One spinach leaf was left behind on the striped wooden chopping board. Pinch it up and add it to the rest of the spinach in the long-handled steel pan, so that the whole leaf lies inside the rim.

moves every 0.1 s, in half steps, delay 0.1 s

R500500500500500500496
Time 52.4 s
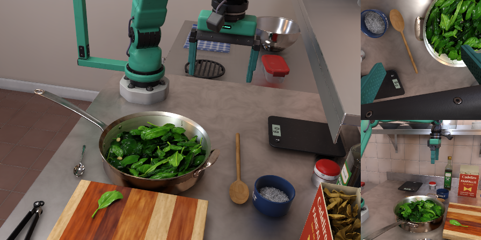C533 R526585430500600500401500517110

R489508495500502500500
R471520486500506500488
R445540473500512500500
R418558459500518500492
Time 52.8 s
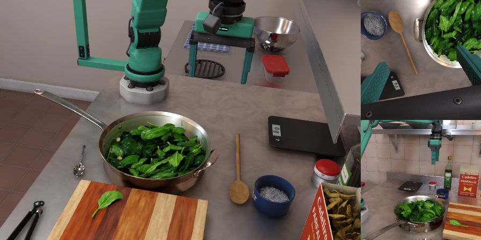C533 R523586429500600500402500518098

R398574449500522500500
R386580445500524500492
R382584443500524500500
R382584443500526500492
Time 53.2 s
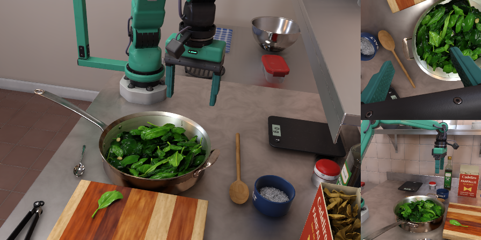C533 R509597421500600500404500529082

R382584443500526500500
R382586443500526500492
R384588443500524500500
R386592443498524500497
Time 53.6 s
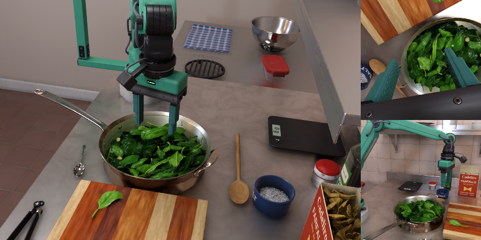C533 R491610413500600500409500542066

R394602448498526500500
R401610453498526500500
R420612462500524500500
R439604470500520500500
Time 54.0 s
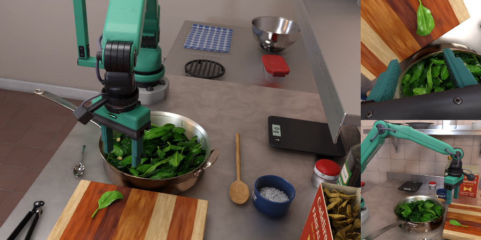C533 R474626405500600500415500553063

R462588481500516500500
R479568489498512500500
R490544497
R496524499
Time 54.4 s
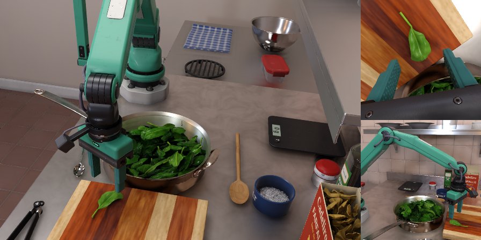C533 R468639402500600500420500560063

R498512500500502500500
R500504500
hold
hold
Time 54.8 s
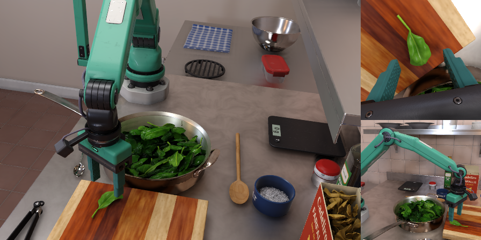C533 R468641402500600500421500561063

R504516499500504500500
R506532499500508500500
R506544499500510500500
R504544501500510500500
R502536500
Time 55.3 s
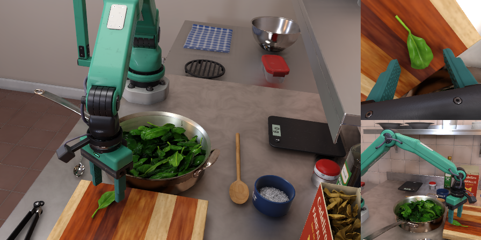C533 R469645401500600500423500564063

R500526500
hold
hold
hold
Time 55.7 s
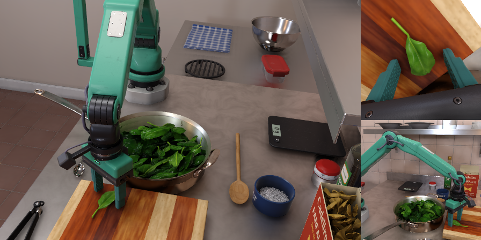C533 R469649401500600500425500566063

R500502500500500500497
hold
hold
R500500500
R500500500500500500497
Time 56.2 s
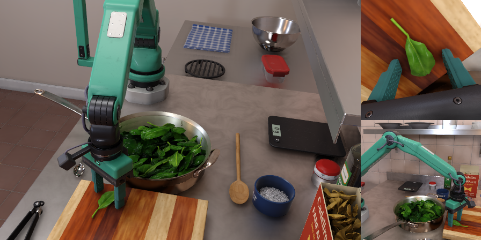C533 R469650401500600500425500566060

hold
R500500500500500500497
hold
R500500500500500500497
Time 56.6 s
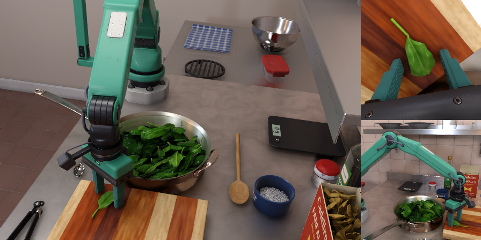C533 R469650401500600500425500566054

hold
R500500500500500500497
hold
R500500500500500500497
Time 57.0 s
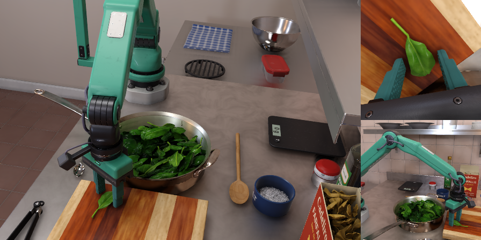C533 R469650401500600500425500566048

hold
R500500500500500500497
hold
R500500500500500500497
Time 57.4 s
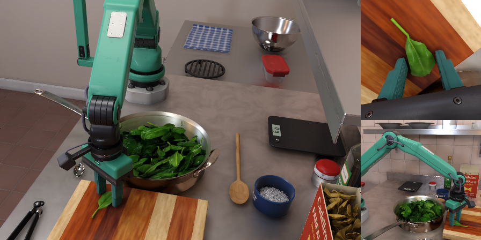C533 R469650401500600500425500566042

hold
R500500500500500500497
hold
R500500500500500500497
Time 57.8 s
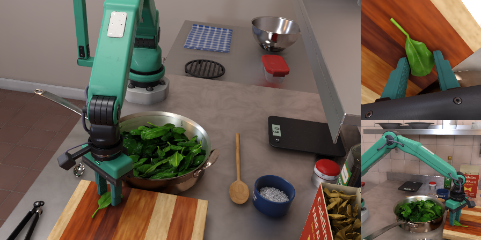C533 R469650401500600500425500566036

hold
R500502500500500500497
hold
hold
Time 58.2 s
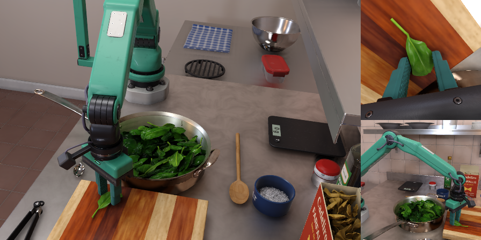C533 R469649401500600500425500566033

hold
hold
R500502500500500500497
hold
hold
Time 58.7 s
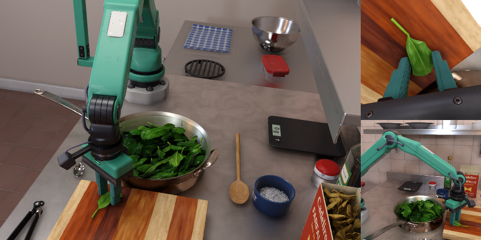C533 R469649401500600500425500566032

hold
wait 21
R500482502
R501456504
R510424519500500500497
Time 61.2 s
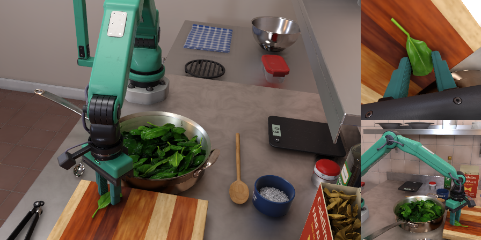C533 R469649401500600500425500566030

R521404539
R537416573
R552442599500500500497
R564470619
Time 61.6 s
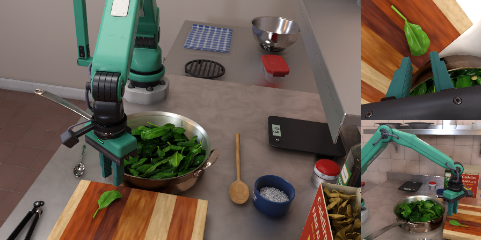C533 R471637406500600500425500566027

R568488628500500500497
R568502632
R566512631502500500497
R558520616
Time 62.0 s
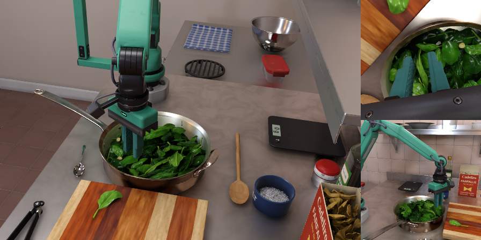C533 R481633424500600499425501566021

R550524599502500500497
R535522573
R524518551500500500497
R514512530
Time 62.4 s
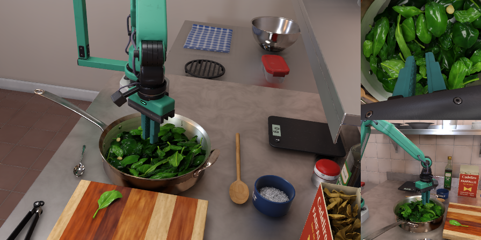C533 R489636441500600500425500566015

R508506515500500500497
R503504506
R502502502500500500497
hold
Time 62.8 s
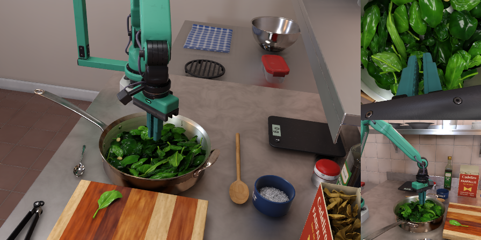C533 R491638445500600500425500566009

R500500500500500500497
R499500496500500500535
R488498480
R477496457500500500540
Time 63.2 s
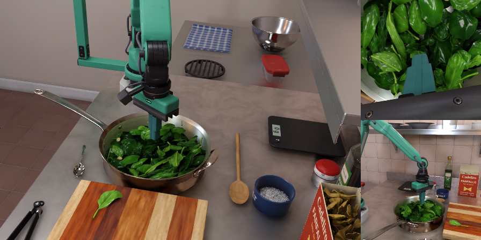C533 R491638445500600500425500566000

R461494425500500500540
R447492396500498500525
R437492379
R430490370500498500507
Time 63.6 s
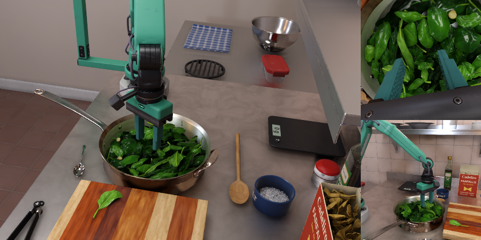C533 R487637435500600500425500566048

R430494368500498500500
R430500370
R440514386
R450526405500498500500
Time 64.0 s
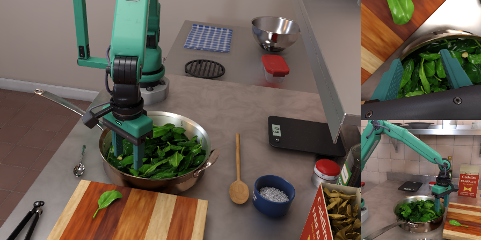C533 R476636416500600500424500565055

R464534431
R476536453
R487526474
hold
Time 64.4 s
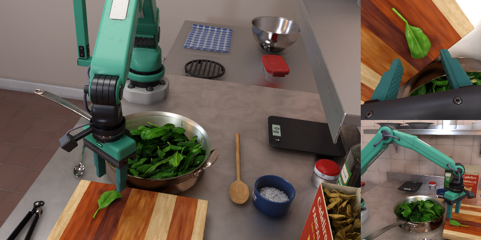C533 R469640403500600501423499564055

R497506496498500500500
hold
hold
hold
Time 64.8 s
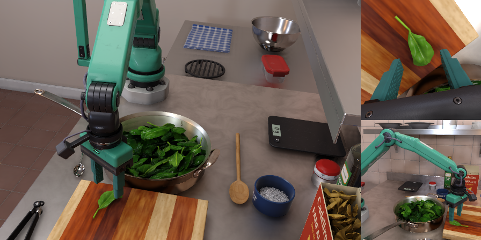C533 R469642401500600500423500564055

R500516502500496500497
R500532502500494500500
R499544504500492500500
R498542502500494500497
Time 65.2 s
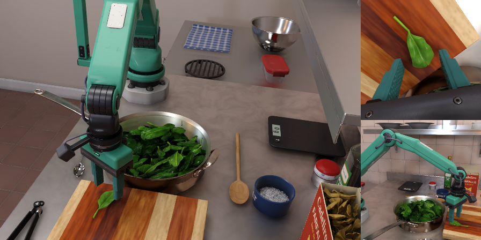C533 R468645402500600500422500563052

R500532502
R500522500
R500512500
hold
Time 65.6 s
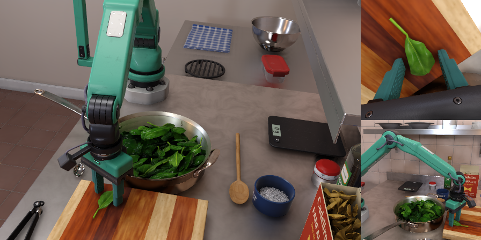C533 R468650402500600500421500561049

hold
hold
R500502500
R500504500500500500497
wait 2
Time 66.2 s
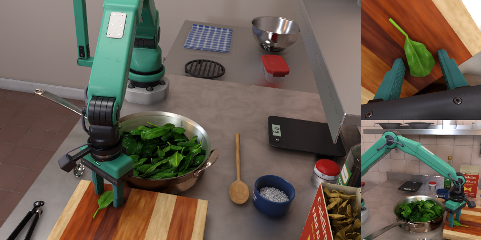C533 R468650402500600500421500561048

R500504500500500500497
hold
R500504500500500500497
hold
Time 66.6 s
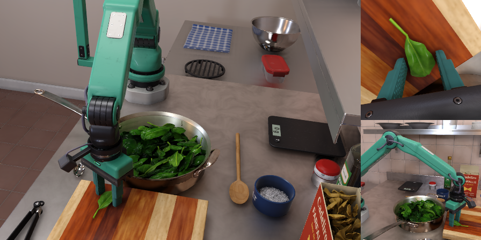C533 R468650402500600500421500561043

R500504500500500500497
hold
R500504500500500500497
hold
hold
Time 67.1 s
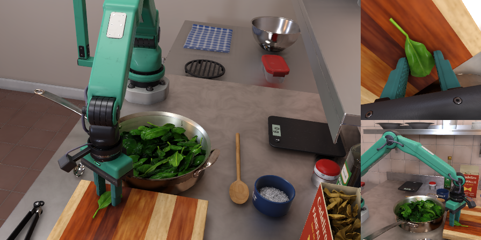C533 R468650402500600500421500561037

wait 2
R500502500
R500498500
R500490500
R500476502
R500458500
R500448500500500500497
R500456500
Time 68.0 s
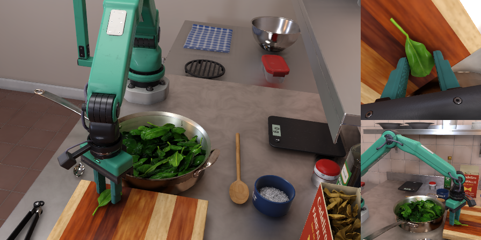C533 R468648402500600500421500561037

hold
R500488500
hold
hold
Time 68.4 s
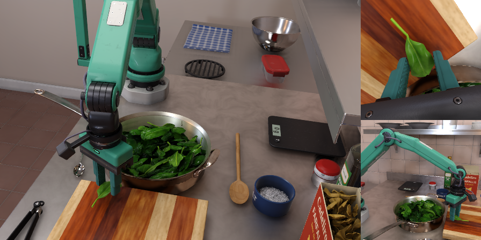C533 R468642402500600500421500561036

hold
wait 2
R502480502
R505458509
R516434530
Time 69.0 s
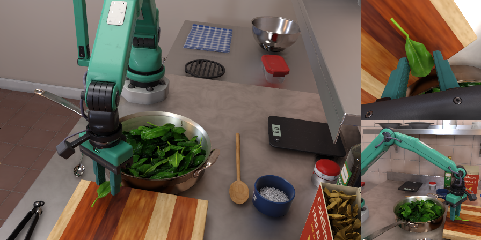C533 R468642402500600500421500561036

R531426558
R545440586
R557462606
R564484619
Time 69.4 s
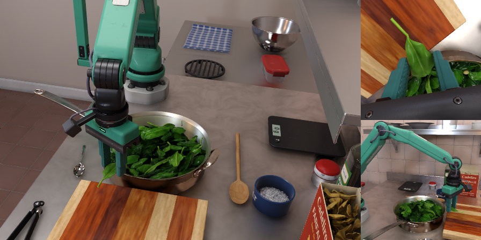C533 R472632408500600500421500561036

R565498623
R565512625
R563524621
R555532606
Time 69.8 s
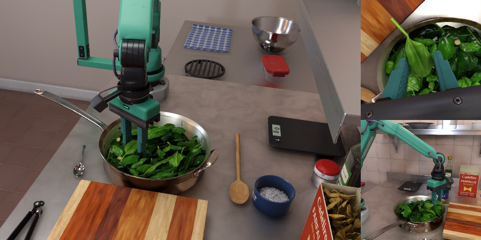C533 R482630427500600500421500561036

R545536588
R532534565
R521528545
R513518526
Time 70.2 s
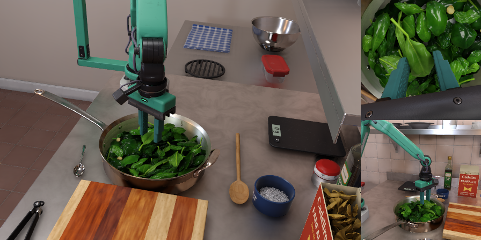C533 R489635441500600500421500561036

hold
hold
hold
hold
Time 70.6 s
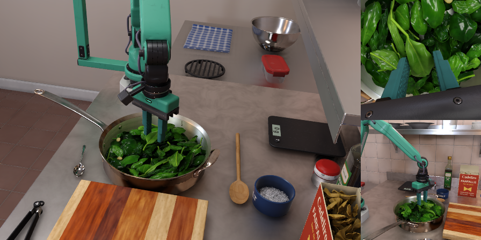C533 R491638445500600500421500561036

R500524500
R500546500
R500560500
R500558500
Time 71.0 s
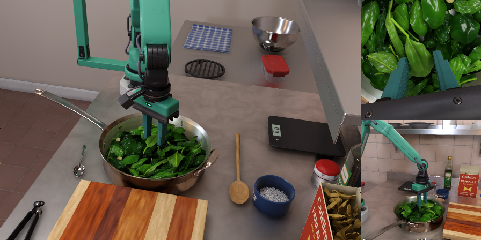C533 R491641445500600500421500561036

R500546500
R500532500500500500513
R500518500
hold
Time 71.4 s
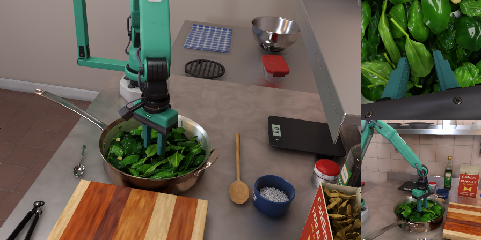C533 R491648445500600500421500561037

R500504500
hold
hold
hold
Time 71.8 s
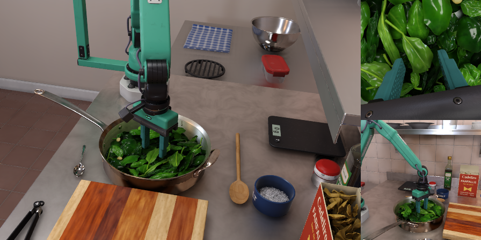C533 R491649445500600500421500561049

R500480500
R500454500500500500538
R500418500
R500390500500500500540
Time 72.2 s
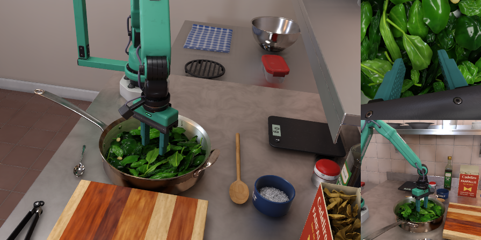C533 R491646445500600500421500561049

R500372500500500500540
R500366500500500500532
R500380500
R500402500
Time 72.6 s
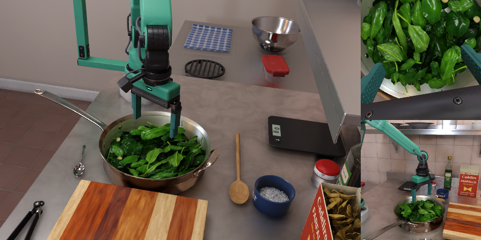C533 R491627445500600500421500561110

R500438500
hold
hold
hold
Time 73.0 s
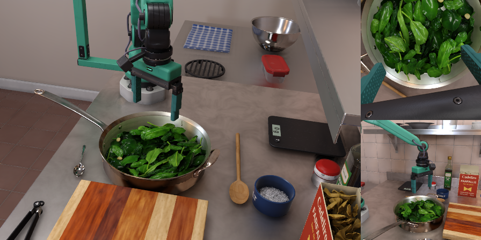C533 R491617445500600500421500561110

hold
hold
hold
hold
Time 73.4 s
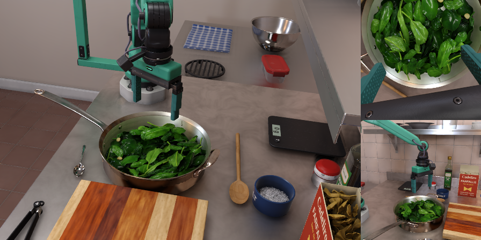C533 R491617445500600500421500561110

hold
hold
hold
hold
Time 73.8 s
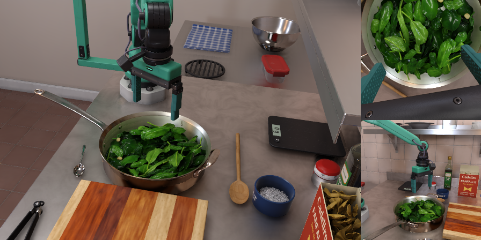C533 R491617445500600500421500561110

hold
hold
hold
hold
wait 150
done
